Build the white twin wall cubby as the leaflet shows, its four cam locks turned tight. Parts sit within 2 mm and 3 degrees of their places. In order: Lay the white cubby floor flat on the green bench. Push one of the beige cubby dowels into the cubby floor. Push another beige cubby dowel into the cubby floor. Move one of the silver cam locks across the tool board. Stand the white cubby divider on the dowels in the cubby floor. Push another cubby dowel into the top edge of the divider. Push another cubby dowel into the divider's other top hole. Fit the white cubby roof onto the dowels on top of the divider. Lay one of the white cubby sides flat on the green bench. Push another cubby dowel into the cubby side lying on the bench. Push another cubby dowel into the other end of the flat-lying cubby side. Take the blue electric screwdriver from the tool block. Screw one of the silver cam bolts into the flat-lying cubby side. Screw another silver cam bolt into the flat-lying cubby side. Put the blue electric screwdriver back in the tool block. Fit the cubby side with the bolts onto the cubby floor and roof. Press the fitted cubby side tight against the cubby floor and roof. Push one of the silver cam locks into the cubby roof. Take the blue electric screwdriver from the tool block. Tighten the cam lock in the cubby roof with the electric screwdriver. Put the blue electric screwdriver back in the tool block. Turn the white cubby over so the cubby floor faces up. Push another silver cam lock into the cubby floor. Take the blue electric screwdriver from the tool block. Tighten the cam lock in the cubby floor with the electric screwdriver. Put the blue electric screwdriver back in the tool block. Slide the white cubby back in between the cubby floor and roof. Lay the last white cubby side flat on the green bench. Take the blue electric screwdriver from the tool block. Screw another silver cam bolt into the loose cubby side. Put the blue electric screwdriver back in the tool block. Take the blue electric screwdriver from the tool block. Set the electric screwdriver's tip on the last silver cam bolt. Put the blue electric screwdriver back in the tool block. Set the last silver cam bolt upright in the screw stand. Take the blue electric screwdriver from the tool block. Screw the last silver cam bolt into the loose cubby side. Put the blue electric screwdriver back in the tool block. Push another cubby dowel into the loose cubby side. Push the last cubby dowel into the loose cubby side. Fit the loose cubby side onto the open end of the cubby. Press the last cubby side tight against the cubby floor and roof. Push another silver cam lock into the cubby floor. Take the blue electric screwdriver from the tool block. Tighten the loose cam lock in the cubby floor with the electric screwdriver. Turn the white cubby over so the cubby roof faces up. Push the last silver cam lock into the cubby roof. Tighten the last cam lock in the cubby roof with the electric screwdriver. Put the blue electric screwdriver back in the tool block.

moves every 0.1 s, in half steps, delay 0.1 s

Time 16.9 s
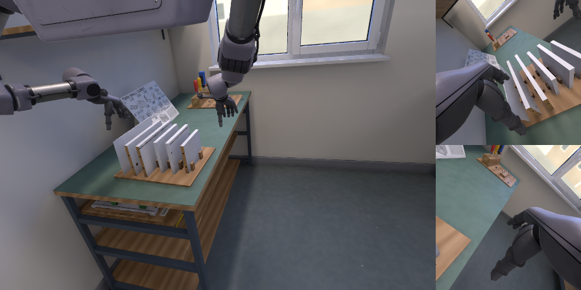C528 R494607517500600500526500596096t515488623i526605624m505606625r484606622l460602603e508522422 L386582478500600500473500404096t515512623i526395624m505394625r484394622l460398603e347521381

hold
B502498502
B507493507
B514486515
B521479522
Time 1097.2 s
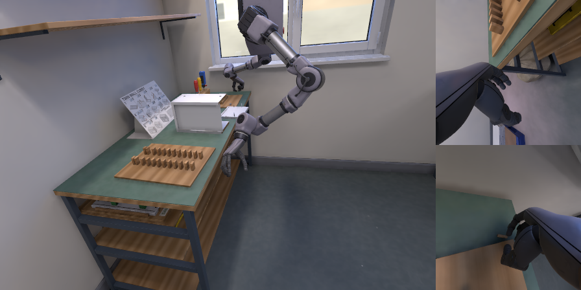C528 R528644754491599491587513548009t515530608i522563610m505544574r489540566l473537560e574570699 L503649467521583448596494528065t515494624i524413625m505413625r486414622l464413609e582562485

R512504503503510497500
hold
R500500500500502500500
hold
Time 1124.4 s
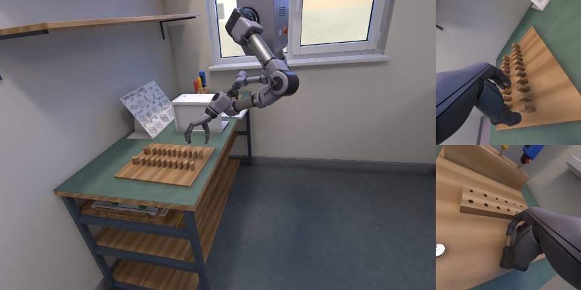C528 R514650719500600500438500578014t515525608i522564609m505544568r488541561l473539555e594590653 L460628509486592463599513495065t515494624i524413625m505413625r486414622l464413609e555562482

Rt500501500i500499500
Rt500499500i500501500
hold
Rt500498500i500501500
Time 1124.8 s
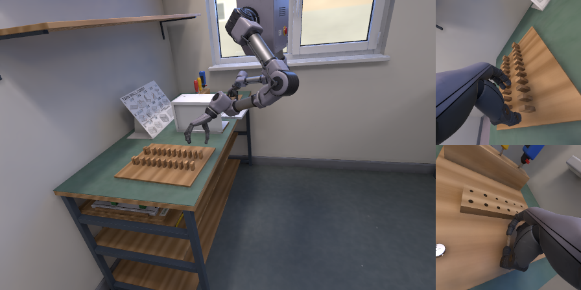C528 R514650719500600500438500578014t515525608i523565609m505544568r488541561l473539555e594590653 L460628509486592463599513495065t515494624i524413625m505413625r486414622l464413609e555562482

Rt500498500i500502500
Rt500496500i500503500
Rt500498500i500504500m500500502r500500502l500500501
Rt500500501m500500504r500499503l500499503
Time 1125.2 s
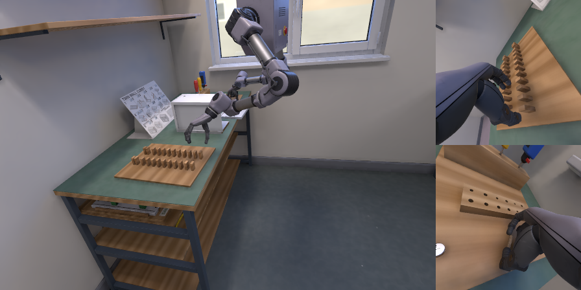C528 R514651719500600500438500578019t515522608i523568609m505544568r488541561l473539555e594590653 L460628509486592463599513495065t515494624i524413625m505413625r486414622l464413609e555562482

Rm500500504r500499504
R500492500500498500500m500500503r500499503l500499503
R500480500m500500502r500500502
R502476501500490500500t501504500i500497500m500500502r500500502
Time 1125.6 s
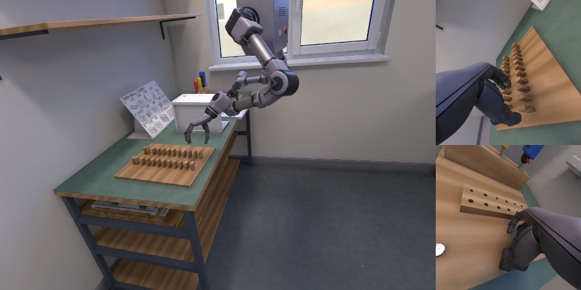C528 R514649719500600500437500578019t515522609i523570609m505543573r489540565l473538559e595590654 L460628508486592463599513495065t515494624i524413625m505413625r486414622l464413609e555562482

R501482503500478500500t500505500i499495500r500500501
R501490503500470500500
R499494502500466500500i500495500
R499494502500464500500
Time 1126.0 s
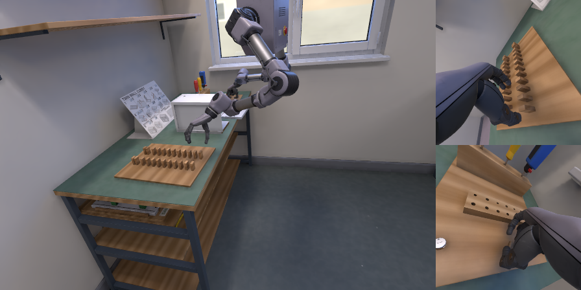C528 R514646720500600500425500566012t515527609i523565609m505543574r489540566l473537559e599587659 L460628509486592463599513495065t515494624i524413625m505413625r486414622l464413609e555562482

R501494503500464500500t500501500
R501496503497464501500t500502500i500499500
R501496503497462501500t500503500
R500496504500462500500t500500499i500498499m500500499
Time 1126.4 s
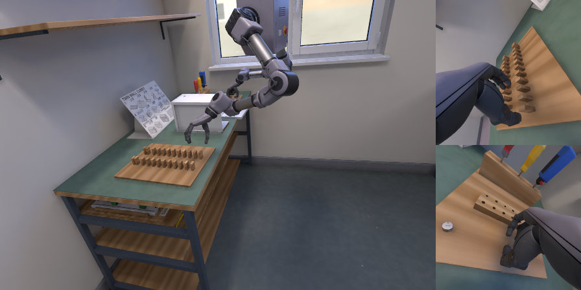C528 R514645720500600500410500544009t515529609i522563609m505543574r489540566l473537559e603583667 L460628508486592463599513495065t515494624i524413625m505413625r486414622l464413609e555562482

R500496504500464500500t501502499i500496499m500500497r500500497l500501498
R501496503500464500500t500499500i500500501m500501500r500500501l500500501
R501494503500464500500t500503499i500499499m500500499r500500499l500500499
R499496502500464500500t500501500i500502500m500500502r500500502l500500501
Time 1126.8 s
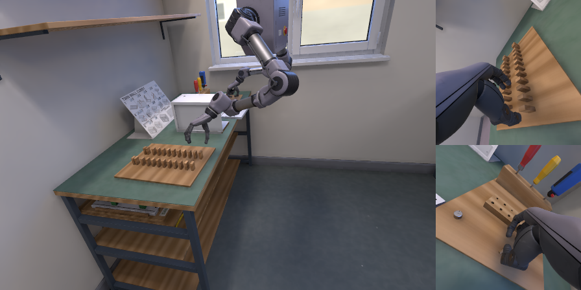C528 R514644721500600500402500518007t516530608i522561609m505544573r489540565l473538559e604580675 L460628509486592463599513495065t515494624i524413625m505413625r486414622l464413609e555562482

R499496502500464500500i500501500
R501496503498464499500r500500501l500500501
R500494504498464499500
R500494504499464502500
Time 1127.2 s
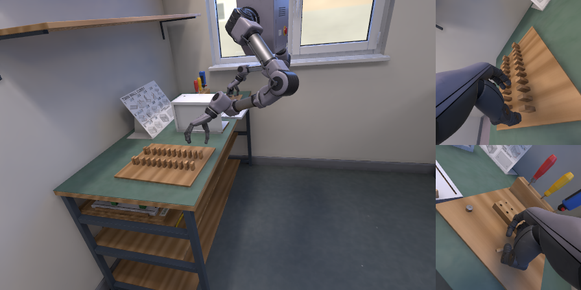C528 R514643721500600500400500491007t516531608i522562609m505544574r489540566l473538559e602577681 L460628508486592463599513495065t515494624i524413625m505413625r486414622l464413609e555562482

R501496503499462502500
R502498501500462500500
R499496502500464500500
R498496504500466500500
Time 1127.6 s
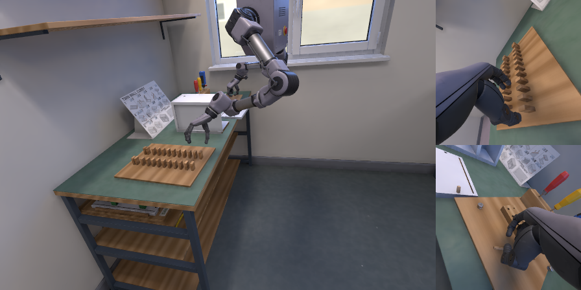C528 R514643722500600500407500464007t516531608i522562609m505544574r489540566l473538559e598575686 L460628509486592463599513495065t515494624i524413625m505413625r486414622l464413609e555562482

R500496504499468497500
R501498503499476497500
R500498500500484500500
R500498500500492500500
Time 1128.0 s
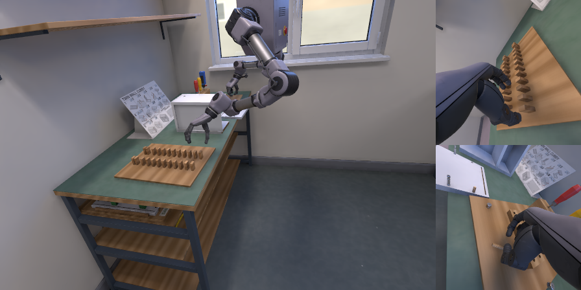C528 R514642722500600500416500445007t516531608i522562609m505544574r489540566l473538559e593575688 L460628509486592463599513495065t515494624i524413625m505413625r486414622l464413609e555562482

R502500501
hold
hold
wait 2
R500518504500512500500
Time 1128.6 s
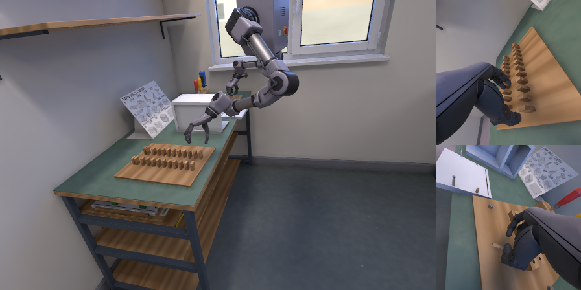C528 R515642722500600500418500443007t516531608i522562609m505544574r489540566l473538559e593575688 L460628509486592463599513495065t515494624i524413625m505413625r486414622l464413609e555562482

R500534506500522500500
R500536504500518500500
R499528502500508500500
R499522502
